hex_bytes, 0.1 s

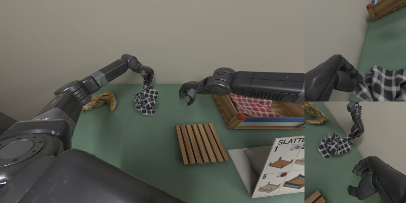R 171 436 374, 0 100 0, -43 0 90, 36, tips 15 21 124, 21 72 126, 4 72 125, -12 73 121, -28 75 109. L -22 509 604, 4 100 5, -80 6 -60, 0, tips 15 -39 124, 21 -50 126, 3 -45 124, -12 -47 121, -27 -48 109. Base. Head 22 50. Camera 618, 0 77 64, 100 0 0

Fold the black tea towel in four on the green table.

8008008008008008009F98008008008008008008008008008008008008008008008108157C48107EC7FFFEB800800800800800800800800800800800800800800800800800800800800
